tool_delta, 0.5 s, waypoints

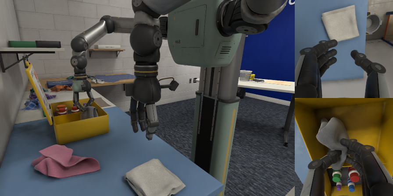R -328 291 819, 4 100 -7, -86 -1 -51, 6, tips 0 -13 145, 23 2 146, 0 11 148, -23 6 145. L -2 210 416, 0 100 0, 35 0 -94, 30, tips 0 25 145, 23 -23 146, 0 -23 147, -23 -23 147. Base. Camera 412, 0 28 96, 100 -1 0

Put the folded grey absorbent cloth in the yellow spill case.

R498513504500500499494t500506498i500498499m500492497r500498499 L500500500500500498501t500500501i500499501m500500500r500500500 B500500500
